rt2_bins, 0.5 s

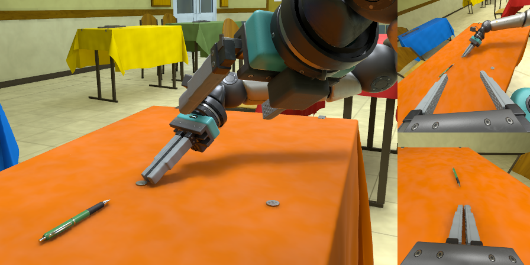R 564 116 16, 27 81 -52, 95 -32 0, 5. L 336 308 191, 67 -53 -52, -68 -71 -15, 80. Camera 161 713 284, 45 -85 -26, -89 -46 -1

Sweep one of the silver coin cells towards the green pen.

0 127 129 127 128 128 130 230 128 128 128 128 128 128 0
